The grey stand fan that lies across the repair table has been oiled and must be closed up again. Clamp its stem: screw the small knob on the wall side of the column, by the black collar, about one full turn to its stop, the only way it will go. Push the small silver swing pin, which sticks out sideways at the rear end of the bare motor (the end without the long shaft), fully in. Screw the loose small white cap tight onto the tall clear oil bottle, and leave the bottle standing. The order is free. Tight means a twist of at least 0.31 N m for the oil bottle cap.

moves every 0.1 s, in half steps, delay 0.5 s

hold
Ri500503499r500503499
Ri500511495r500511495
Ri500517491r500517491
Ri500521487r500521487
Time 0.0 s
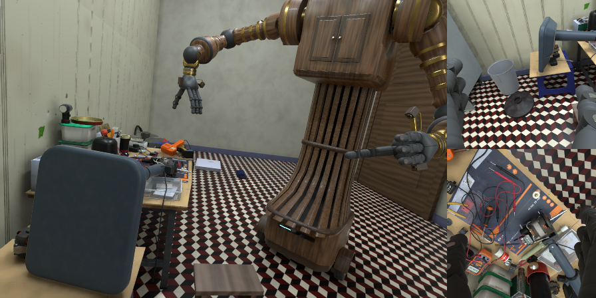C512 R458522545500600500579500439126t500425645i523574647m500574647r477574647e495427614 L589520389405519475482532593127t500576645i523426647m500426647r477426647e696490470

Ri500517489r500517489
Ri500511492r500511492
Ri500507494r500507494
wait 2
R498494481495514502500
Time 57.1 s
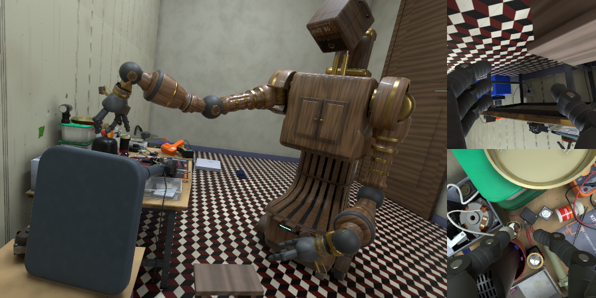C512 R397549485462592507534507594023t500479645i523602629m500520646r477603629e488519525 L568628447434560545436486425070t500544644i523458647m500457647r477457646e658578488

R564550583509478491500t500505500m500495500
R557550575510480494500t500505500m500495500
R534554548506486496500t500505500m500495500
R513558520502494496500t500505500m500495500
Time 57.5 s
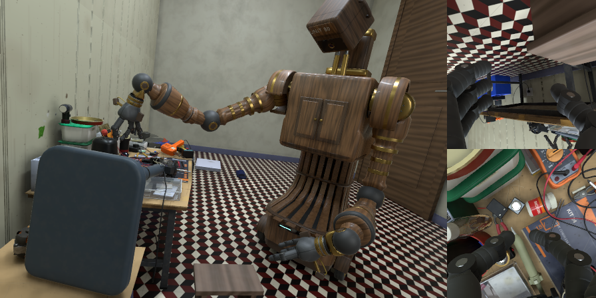C512 R407560503469595502528507596013t500484645i523602629m500515646r477603629e489536550 L568628447434560545436486425070t500544644i523458647m500457647r477457646e658578488

R504552504t500505500m500495500
R504540500501500498500t500501499m500499499
R509526500t500509496i500498502m500488494r500498501
R512516499t500512494i500494505m500483491r500493506
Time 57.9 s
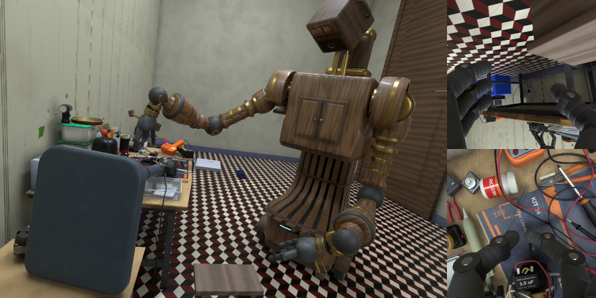C512 R418571518471596503514501599003t500490645i523602629m500510647r477603629e493541573 L568628447434560545436486425070t500544644i523458647m500457647r477457646e658578488

R509506500t500513494i500494505m500481491
Rt500506498i500494505m500491497r500494505
Rt500502499i500494505m500496499r500494505
Rt500501499i500493505m500496499r500494504
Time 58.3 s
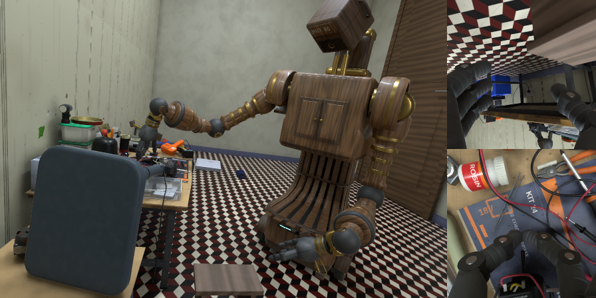C512 R420580518473596504513500599000t500493645i523602629m500507646r477602630e496544574 L568628447434560545436486425070t500544644i523458647m500457647r477457646e658578488

Ri500495503m500496498r500497502
R504500500i500499501r500500499
R510500498i500499501r500499500
R513500497i500499500
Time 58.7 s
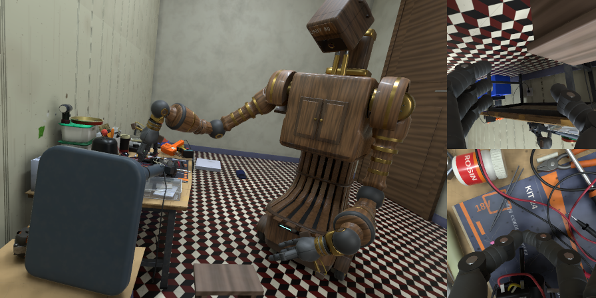C512 R421581518473596504513500599000t500494645i523595635m500507647r477595636e496545574 L568628447434560545436486425070t500544644i523458647m500457647r477457646e658578488

R513498497i500502498
R512500499i500502498
R513500500i500501500m500497499
R512500499t500510495i500499501m500486493
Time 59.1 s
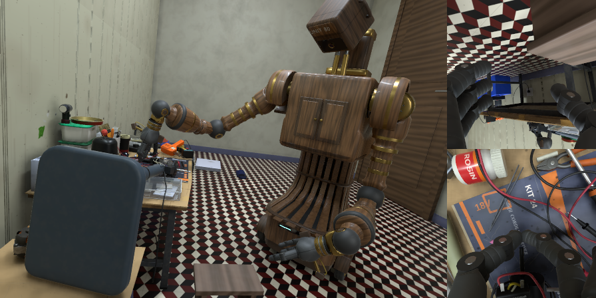C512 R422581518473596504513500599000t500492645i523592638m500507646r477592637e497545575 L568628447434560545436486425070t500544644i523458647m500457647r477457646e658578488

R507500499t500517491i500496502m500476486r500498502
R504500500t500522487i500498501m500471480r500495503
Rt500524485i500495503m500468477r500493504
Rt500526484i500493504m500465474r500493504
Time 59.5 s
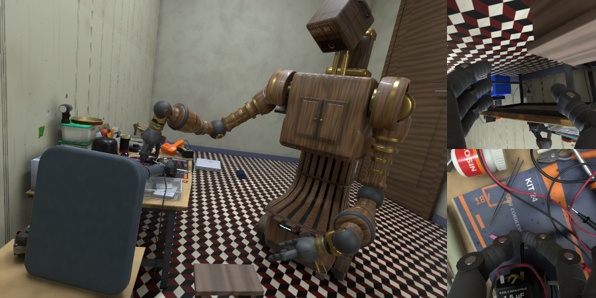C512 R424581518473596504513500599000t500492645i523593637m500506646r477591638e497545576 L568628447434560545436486425070t500544644i523458647m500457647r477457646e658578488

Rt500527483m500464473r500493504
Ri500494503m500463473r500494503
Ri500495502
R500496500t500526484m500464474
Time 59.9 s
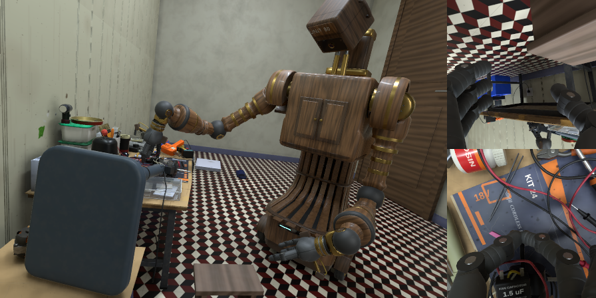C512 R425581518473596504513500599000t500493644i523589639m500504645r477586641e498546576 L568628447434560545436486425070t500544644i523458647m500457647r477457646e658578488

R487486503498500504500t500513492i500504498m500479486r500505497
R473468505496500507500t500484501i500513492m500511500r500516491
R478438505497500510500t500468502i500518489m500535502r500518489
R493414501496500512500i500516489m500538502
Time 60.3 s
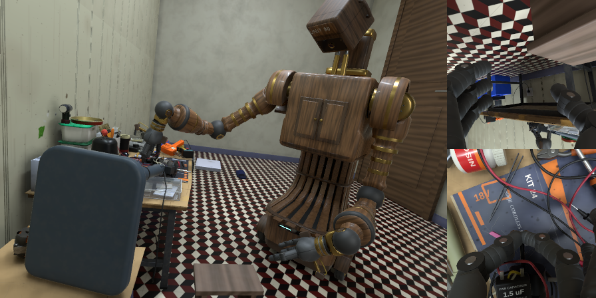C512 R425581518473596504513500599000t500494644i523581644m500504645r477579644e498546576 L568628447434560545436486425070t500544644i523458647m500457647r477457646e658578488

R507404499496500512500t500472500i500512491r500511491
R514406498496500512500
R514420498497500510500
R512438499496500507500
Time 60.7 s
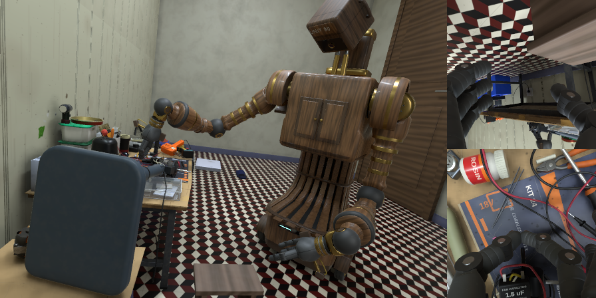C512 R421574518468595502513502599012t500483645i523590638m500513645r477592638e495542578 L568628447434560545436486425070t500544644i523458647m500457647r477457646e658578488

R506466501498500504500
hold
R500500500
hold
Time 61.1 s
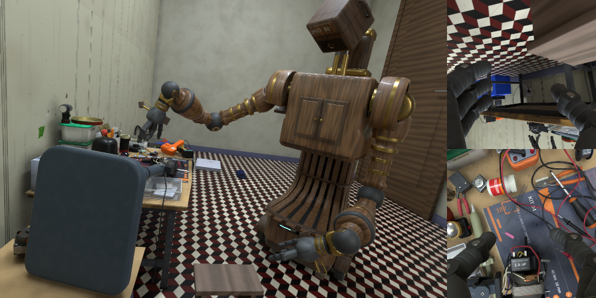C512 R423554518460592500513506599067t500457645i523602630m500542647r477602630e491535582 L568628447434560545436486425070t500544644i523458647m500457647r477457646e658578488

hold
hold
hold
hold
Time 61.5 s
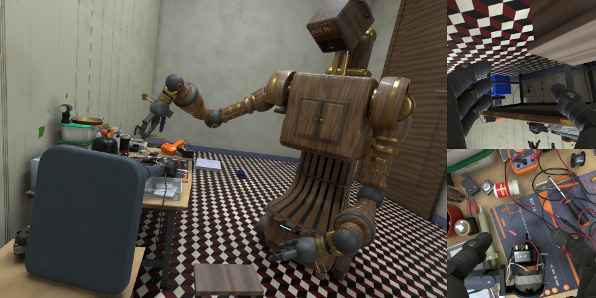C512 R424550518459591499513507599069t500456645i523602629m500543647r477602629e491533583 L568628447434560545436486425070t500544644i523458647m500457647r477457646e658578488

hold
hold
hold
hold
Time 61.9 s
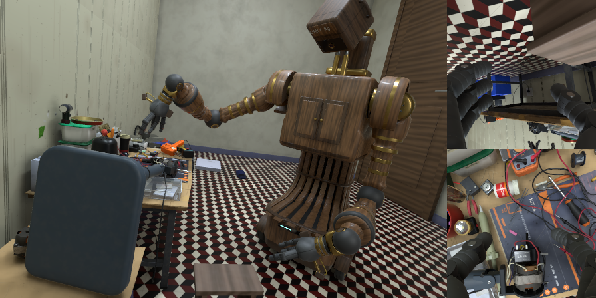C512 R424550518459591499513507599069t500456645i523602629m500543647r477602629e491533583 L568628447434560545436486425070t500544644i523458647m500457647r477457646e658578488

hold
hold
hold
hold
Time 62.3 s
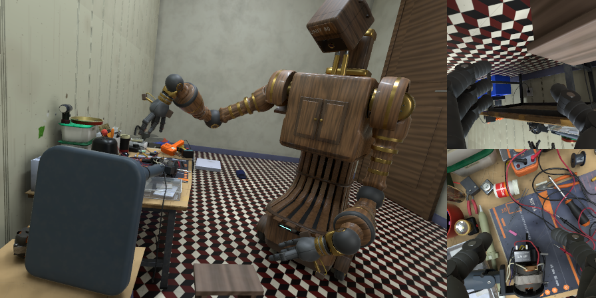C512 R424550518459591499513507599069t500456645i523602629m500543647r477602629e491533583 L568628447434560545436486425070t500544644i523458647m500457647r477457646e658578488

done
